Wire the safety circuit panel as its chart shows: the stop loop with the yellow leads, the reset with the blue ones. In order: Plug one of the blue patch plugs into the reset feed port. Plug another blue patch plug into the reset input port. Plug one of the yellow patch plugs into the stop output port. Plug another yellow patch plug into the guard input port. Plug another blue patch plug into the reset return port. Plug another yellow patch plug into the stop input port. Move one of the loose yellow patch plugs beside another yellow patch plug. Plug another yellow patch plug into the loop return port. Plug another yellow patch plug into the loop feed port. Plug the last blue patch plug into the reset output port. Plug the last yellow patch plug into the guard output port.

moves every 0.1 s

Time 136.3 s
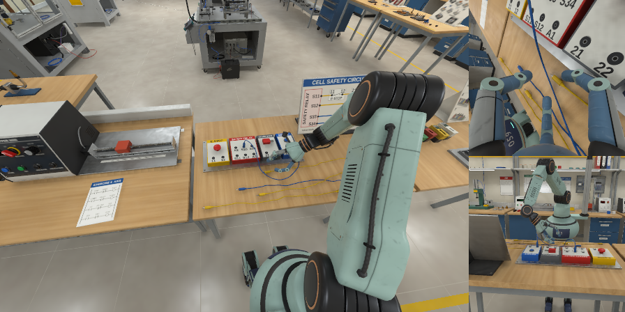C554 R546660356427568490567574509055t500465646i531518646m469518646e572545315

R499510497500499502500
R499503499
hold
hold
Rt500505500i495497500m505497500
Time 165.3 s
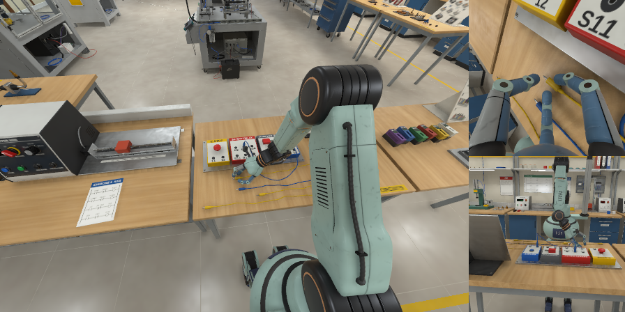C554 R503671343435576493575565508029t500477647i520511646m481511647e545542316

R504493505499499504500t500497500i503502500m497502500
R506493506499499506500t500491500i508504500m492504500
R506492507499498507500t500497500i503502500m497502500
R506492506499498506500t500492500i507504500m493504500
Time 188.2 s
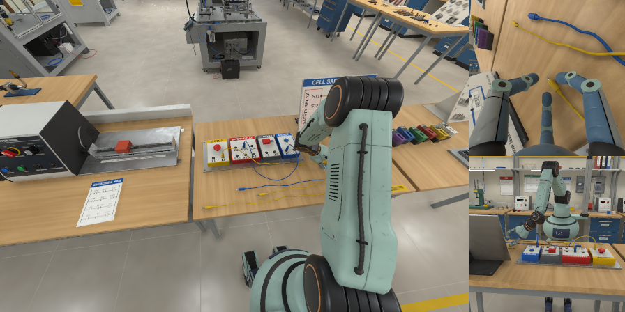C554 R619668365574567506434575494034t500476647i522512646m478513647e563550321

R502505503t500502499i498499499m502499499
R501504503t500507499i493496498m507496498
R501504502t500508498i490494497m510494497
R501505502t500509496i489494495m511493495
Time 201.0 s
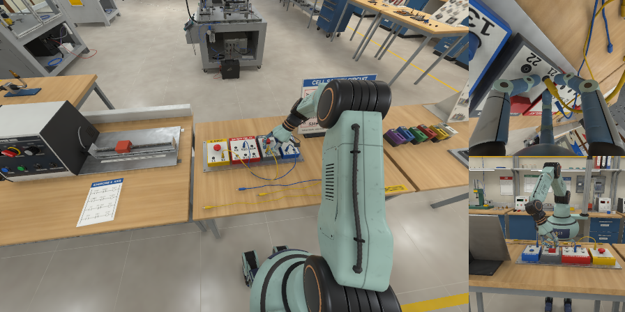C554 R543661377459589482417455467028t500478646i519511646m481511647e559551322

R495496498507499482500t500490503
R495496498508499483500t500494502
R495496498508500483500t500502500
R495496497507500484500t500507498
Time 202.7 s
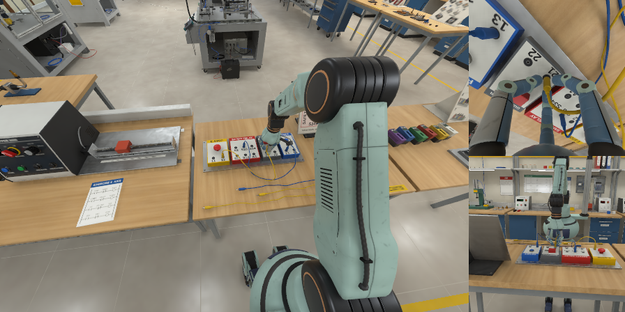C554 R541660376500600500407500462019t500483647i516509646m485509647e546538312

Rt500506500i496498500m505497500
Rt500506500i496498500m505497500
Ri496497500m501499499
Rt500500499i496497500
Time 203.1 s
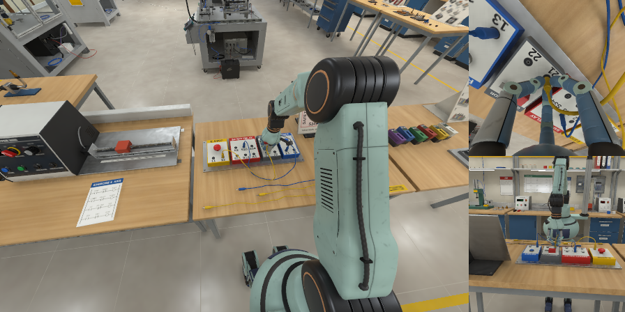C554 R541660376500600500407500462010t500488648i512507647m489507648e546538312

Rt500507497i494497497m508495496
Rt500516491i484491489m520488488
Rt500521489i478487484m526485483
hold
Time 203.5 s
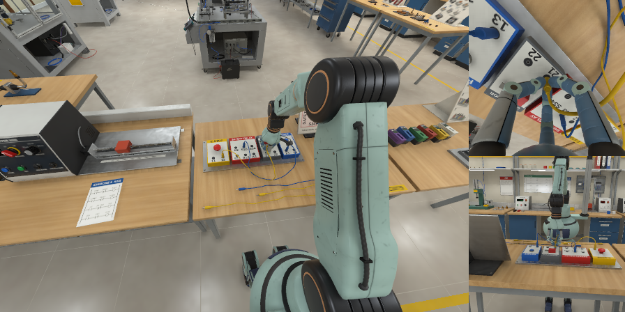C554 R541660376500600500407500462007t500490647i510506646m490507647e546538312

R500500500t500519489i479488485
R500502500
R500504500
R500506500t500520489i478487484m525484482
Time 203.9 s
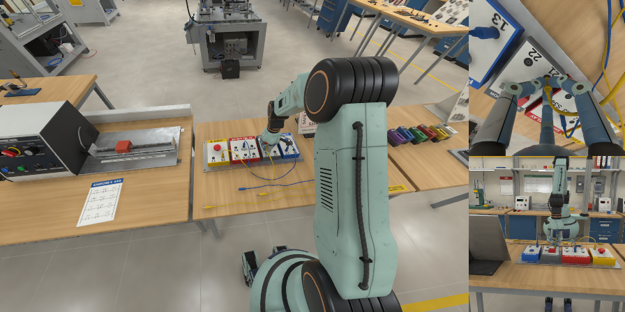C554 R541660377500600501407500462007t500490646i510506646m490507647e546538313

R500508500t500522487i475486481m528483479
R500510499t500524484i473484478m530481475
R500511499t500525484i472484477m531481474
R500513499
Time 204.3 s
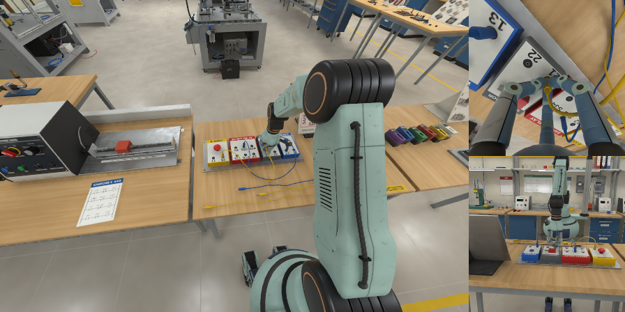C554 R542662377500600501407500462006t500490646i510505645m490507646e546539314

R500511499
R500511499
hold
hold
R500507499t500522486i474486481m528482478
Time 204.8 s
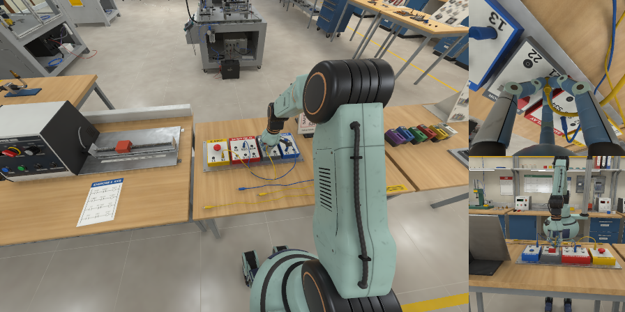C554 R542662377500600501407500462006t500490646i510505645m490507646e546539314

R500504499t500511493i485492491m516489489
R500502499t500495499i501501499m499499498
R500499499t500493500i505503501m495502500
R500493499t500487500i510507501m489505500
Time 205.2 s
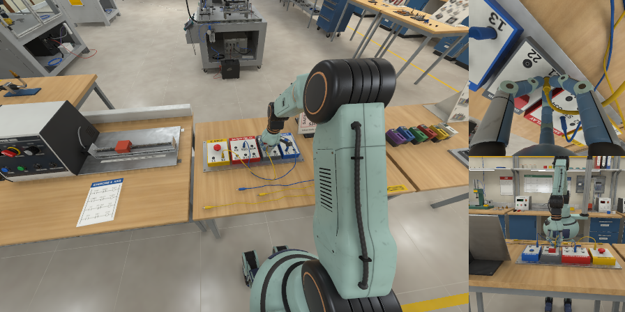C554 R542661376500600500407500462014t500485646i513507645m487508646e546539313

R500486500t500489501i511507502m489506501
R500480500t500494501i506504501m494503501
R500475500500501500500t500499500i502501500m499501500
R499467498500504499500t500501500i499500500
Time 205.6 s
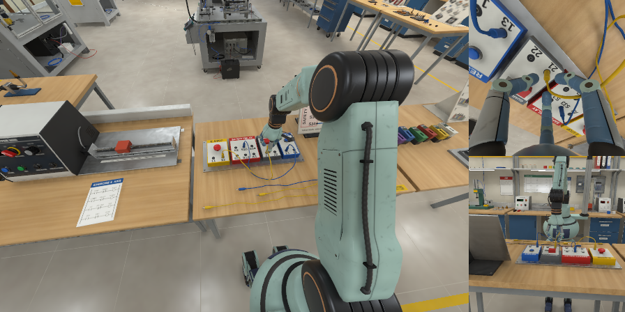C554 R542652376500600501407500464031t500477647i520512647m480512647e546535310

R497461496500508498500
R494461493500515496500
R492466491501522495500t500499500i501500500m499500500
R491477489501526494500i501500500
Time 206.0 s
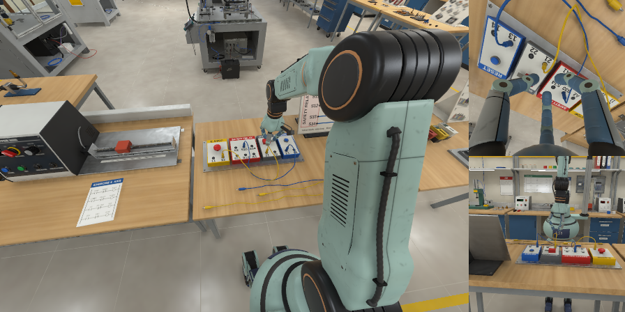C554 R539636373506600501401507489031t500477647i520512647m480511646e544527301

R490490488500527494500t500498500m499501500
R490497488499528494500i501501500m499501500
R490500489498528493500t500498500i502501500m498501500
R491501489497528493500t500499500
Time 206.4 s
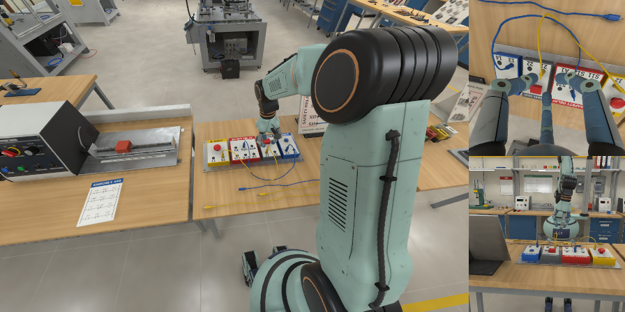C554 R535634368516599495406517529034t500475647i522512647m478512646e541525299

R491501489497528494500t500498500i502501500m498501500
R491501489497528495500t500499500
R491501489496528495500t500498500
R491501488495528495500t500499500i501501500m499501500
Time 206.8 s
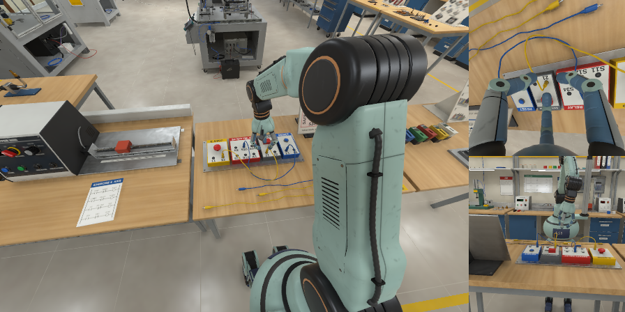C554 R532635362520596482428527564038t500473647i523513647m477513647e538528301

R491500489495528495500t500498500i502501500m499501500
R491501489494528496500t500499500m499501500
R492501489494528497500t500498500i502501500m498501500
R493501489493528497500t500499500
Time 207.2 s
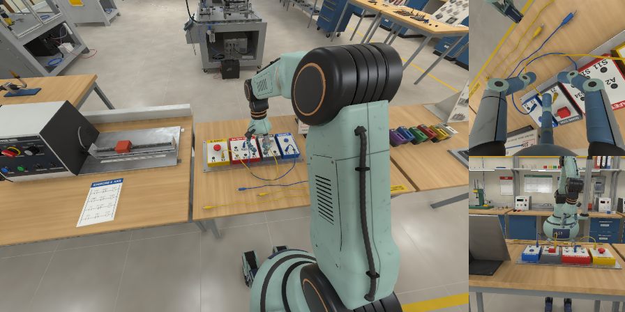C554 R528635357515593467462537585042t500471647i525514647m475514647e537531305

R493500489493527498500t500498500m498501500
R492501489493527499500t500499500
R492501488493528500500t500498500i501501500m498501500
R493500488493528500500t500499500
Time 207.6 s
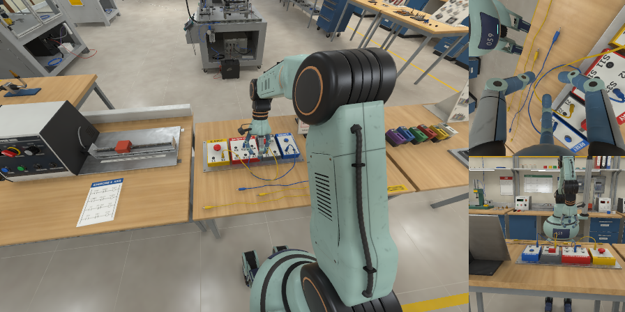C554 R524635351500589454500546589045t500469647i526515647m474515647e538534308

R493500488493528501500t500498500i502501500
R493501488493528502500
R493501488493528503500t500498500i502501500m499501500
R494500488494527503500
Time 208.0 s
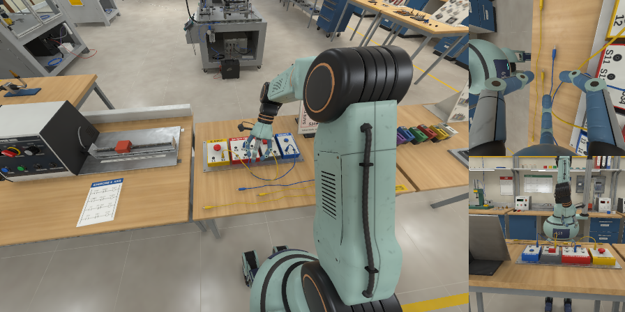C554 R520635346477583449534555576048t500467647i528516647m473516647e542533307

R494500488494527503500i502501500m498501500
R493501487494528504500t500499500
R493501487495528505500t500498500i502501500m498501500
R493503487496527506500
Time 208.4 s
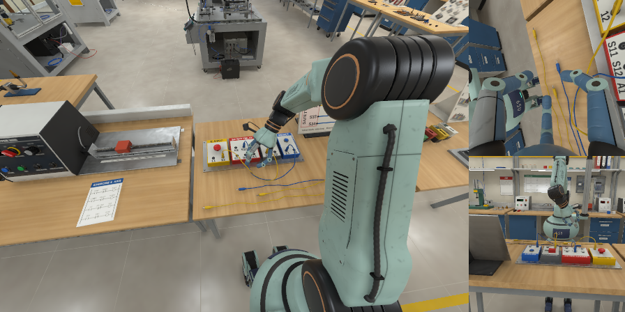C554 R516635341453577457557564552052t500466647i530517647m471517647e547529304

R493507487496527506500
R494518486496528506500
R494530487497527506500
R495541489498522505500m499500500
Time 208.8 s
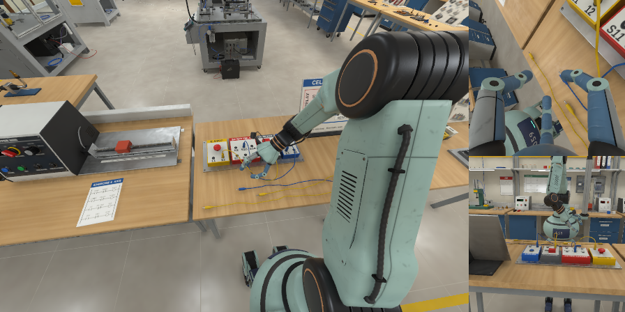C554 R513644336433570477567571522054t500465647i530517647m470517647e551527302

R496547491499516504500
R497546494500512503500
R498539496500508502500
R498530496500506501500
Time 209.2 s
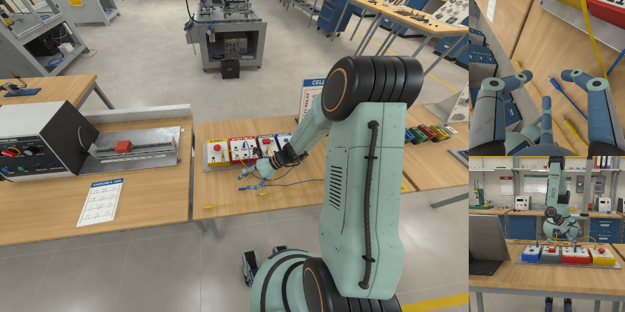C554 R511663333427567487566574511054t500465647i530517647m469517647e553537312

R499520497501504500500
R499511498501502500500
hold
R500500500
hold
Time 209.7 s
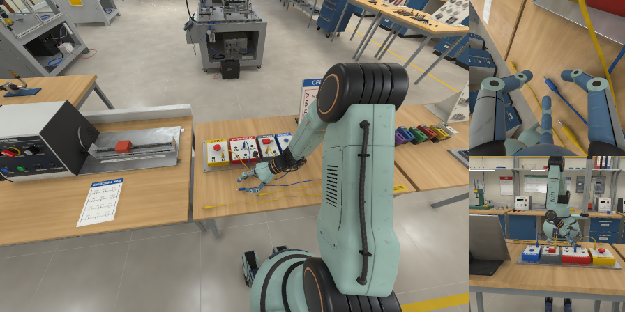C554 R511667333426567490566574509054t500465647i530517647m469517647e554541315

Rt500506500i494497500m506497500
R499501499t500512500i489494500m511494500
R498502497t500512500i489494500m511494500
R497503496t500503499i496497499m504498499
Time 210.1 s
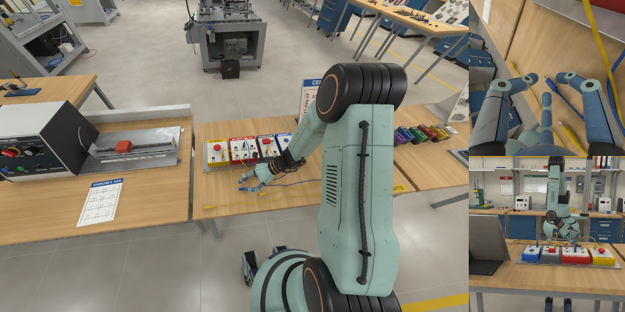C554 R510667332426567490566574509032t500476647i521512647m479512647e554541315

R497503497500501500500t500507498i491495497m508495497
R497503497t500502499i497498499m503498499
R497503496t500507498i492496497m507496497
R497503496t500508497i490494495m510495496
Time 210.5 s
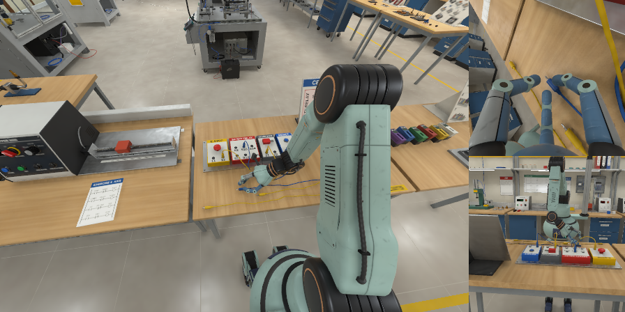C554 R509669331426567490566574509020t500481645i515508645m484509644e553542316

R497503497t500499500i499500500m500500501
R498504498t500496502i506503503m495503503
R499505498
R500505498i505503502
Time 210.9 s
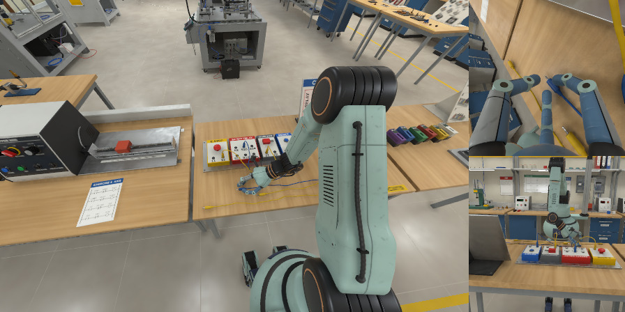C554 R508670330426567490566574509025t500479646i517510646m482510646e552543317

R499505498t500499501
R499505499
R499505499
R499505498
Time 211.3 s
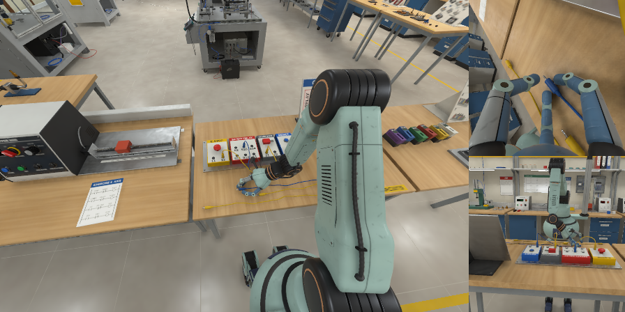C554 R508673329426567490566574509027t500478647i518511646m481511646e552545318

R499505498
R499505498
R500500500
hold
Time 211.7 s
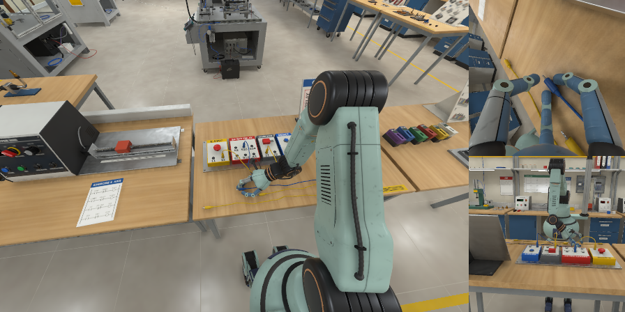C554 R508673329426567491566574509027t500478647i518510646m482510646e552546319

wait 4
Rt500501500m501500500
R500503500t500503499i497498499m503499499
R500505500t500506498i493496497m507496497
R500506500t500509496i489494495m511495495
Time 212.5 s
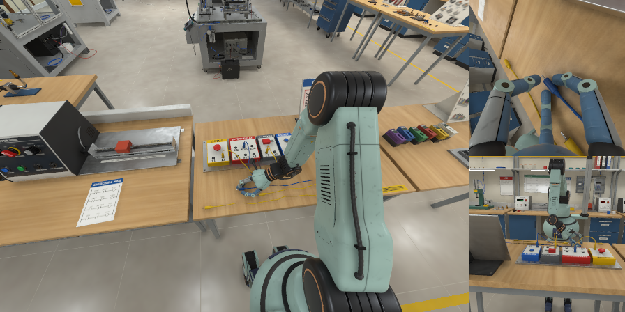C554 R508674329426567490566574509020t500481646i516507645m484507645e552547319

R500507500t500507497i492497497m508497497
R500505500t500506498i492498497m508498497
Rt500501500i496501499m504502499
R499503500t500504499i492500498m508501498
Rt500504498i492500497
hold
R499501500
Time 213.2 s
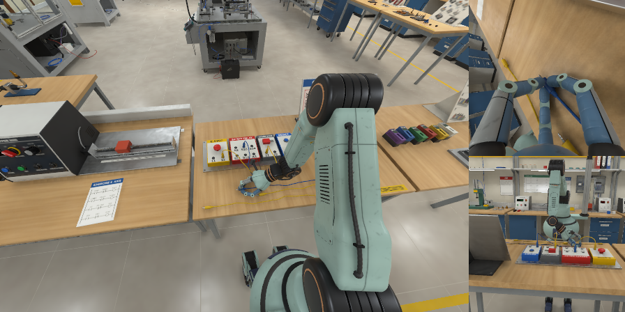C554 R508676329426567491566574509009t500488644i512502643m488502643e552548320

R499496500i492501497m508501497
R499490500
R500486500t500501499i492499496m509499496
R500487500i491498496
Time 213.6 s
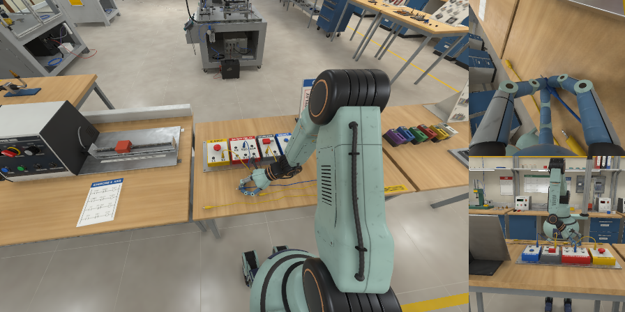C554 R508672329426567490566574509007t500490642i512504643m488504643e552545318

R500487500t500499501
R500487500
R500491500
Rt500501499i492499496m508499496
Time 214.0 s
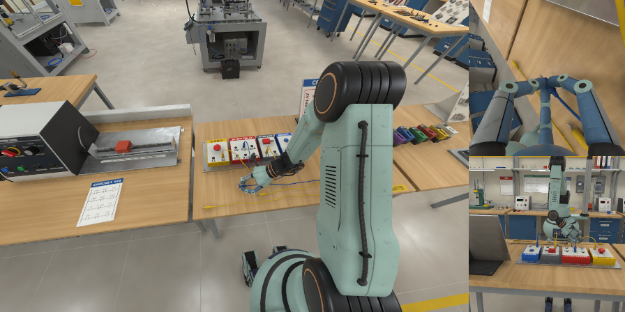C554 R508667329426567491566574509008t500489643i512504643m488504643e552540315

Rt500502499m508499497
hold
hold
R500495500500502498500m508499496
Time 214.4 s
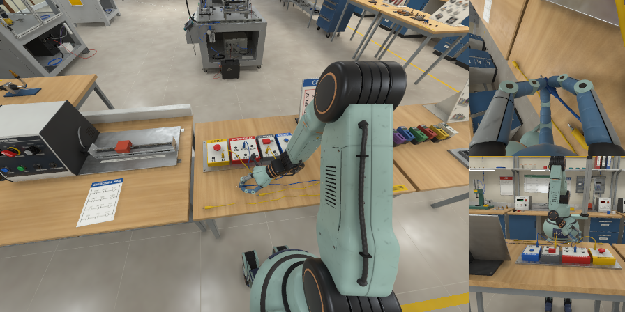C554 R508667329426567490566574509007t500490642i512504643m488504644e552540315

R500489500500504496500
R499482501501507493500
R499477501501510491500
R500473501500512490500
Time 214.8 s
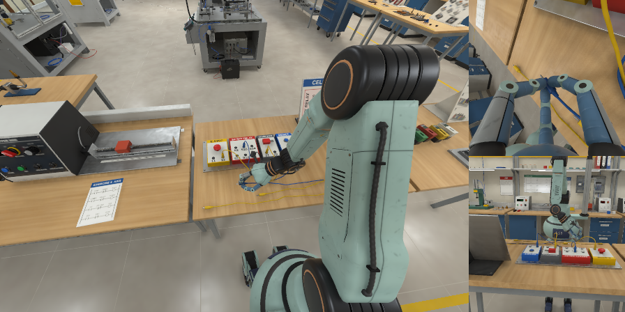C554 R508660329432574498574568502007t500490642i512504643m488504643e549530305

R500470502499513488500
R499468503499514487500
R499468503498514487500
R500471507497513487500
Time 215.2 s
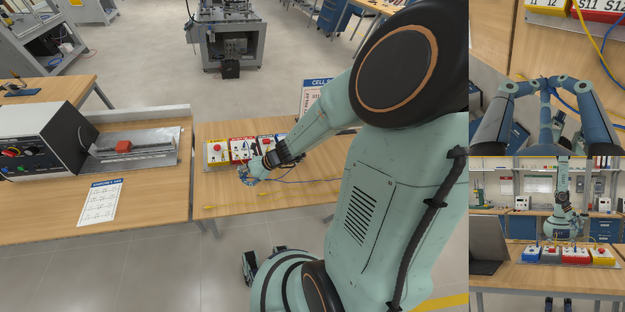C554 R508647331448585509584553485007t500490642i512504643m488504643e546516286

R501475513497513487500
R502481520496512486500
R502485527495511486500
R504490532494510486500
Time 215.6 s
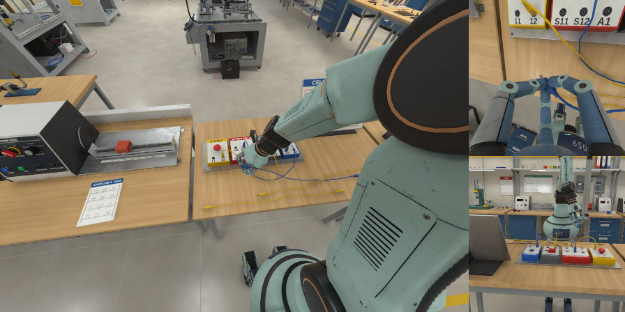C554 R510638339468594511588534467007t500490642i512504643m488504643e543513278

R506493536494510485500
R506495537493509484500
R506495538493509484500
R507496537492508484500
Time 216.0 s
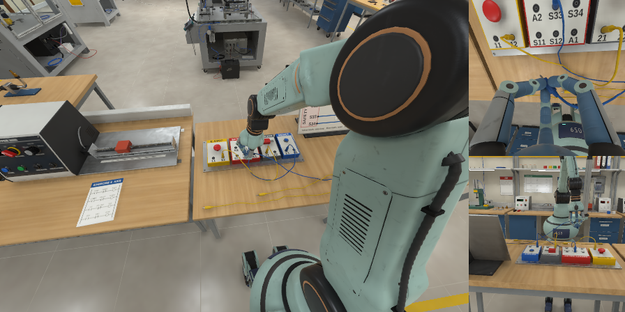C554 R513636354491600504588509453007t500490642i512504643m488504643e539518288

R507497536492507484500t500499500
R506498534491504484500
R504500531491500484500t500501500
R504503528491497484500t500501500
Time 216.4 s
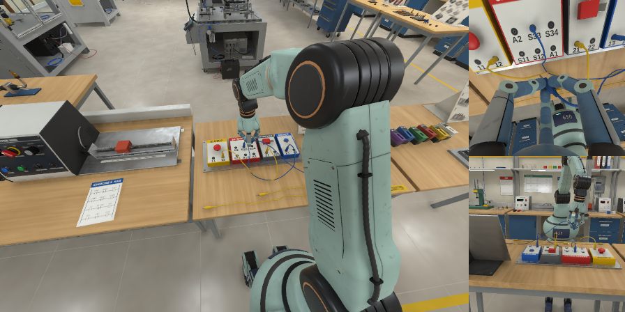C554 R516635369515598490584482449008t500490642i512504643m488504643e532531303

R503504525491495484500
R503505523492494484500
R503506522492494484500m509499496
R503515522492493484500
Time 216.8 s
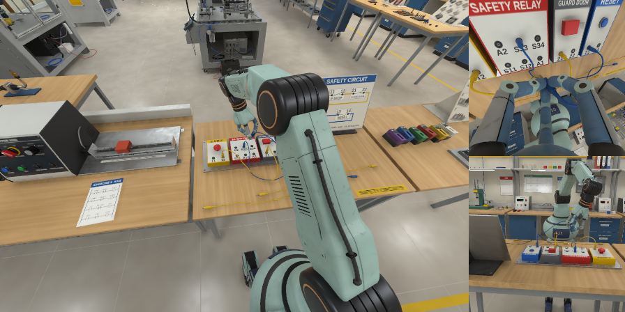C554 R518636379539590480580456460007t500490642i512504643m488504643e524549316

R502527522493494484500i491499496
R502534519494495486500
R502537514496496490500
R502533509498497493500
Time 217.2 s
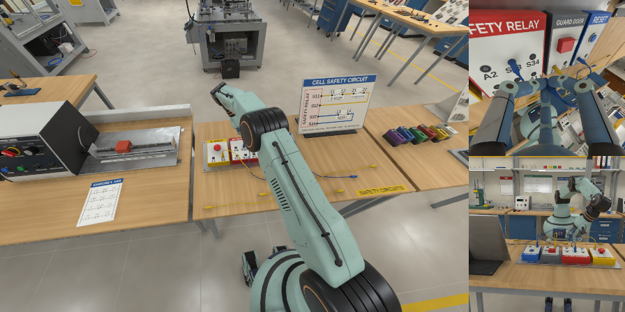C554 R520649387557579476573438470007t500490642i512504643m488504643e517576325

R501524506499498495500
R500514503
R500506501
R500501500500500500500
